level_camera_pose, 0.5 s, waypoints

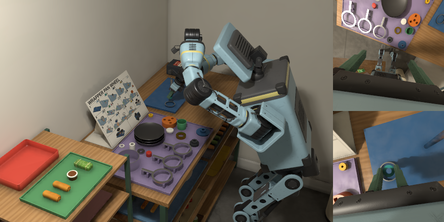R 28 1287 2205, -42 88 21, 44 0 90, 29. L 121 927 1783, 0 100 0, 29 0 96, 110. Base. Camera 2193, 0 54 84, 100 0 0
R507822801458588521544500590029 L530732696500600500529500596110 B500500500

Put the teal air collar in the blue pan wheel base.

R522819835458588520544501590000
